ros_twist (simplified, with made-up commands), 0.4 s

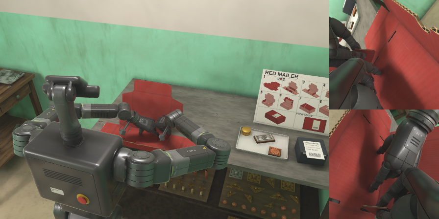R 540 -122 891, 40 -11 -91, 27 96 0, 0, tips 11 30 123, 19 40 122, 7 45 63, -10 43 56, -22 42 50. L 538 -33 852, 38 2 -92, -5 100 0, 70, tips 12 11 123, 12 -105 123, 6 -44 69, -10 -41 62, -22 -40 56. Base. Camera -594 -537 1944, 75 28 -60, 33 -94 -3

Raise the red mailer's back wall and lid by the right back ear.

right_twist: {linear: {x: 0.001, y: 0.002, z: -0.002}, angular: {x: 0.00, y: 0.00, z: -0.04}}
right_gripper: {position: 0.000}
right_thumb: {thumb_x: 0.003, thumb_y: -0.002, thumb_z: -0.001}
right_index: {index_x: 0.000, index_y: -0.003, index_z: -0.002}
right_middle: {middle_x: 0.000, middle_y: 0.000, middle_z: 0.000}
right_ring: {ring_x: 0.000, ring_y: 0.000, ring_z: 0.000}
right_little: {little_x: 0.000, little_y: 0.000, little_z: 0.000}
left_twist: {linear: {x: 0.000, y: 0.000, z: 0.000}, angular: {x: 0.00, y: 0.00, z: 0.00}}
left_gripper: {position: 0.067}
left_thumb: {thumb_x: 0.000, thumb_y: 0.002, thumb_z: 0.000}
left_index: {index_x: 0.000, index_y: -0.003, index_z: 0.000}
left_middle: {middle_x: 0.000, middle_y: 0.000, middle_z: 0.006}
left_ring: {ring_x: 0.000, ring_y: 0.000, ring_z: 0.003}
left_little: {little_x: 0.000, little_y: 0.002, little_z: 0.002}
cmd_vel: {linear: {x: 0.000, y: 0.000}, angular: {z: 0.000}}
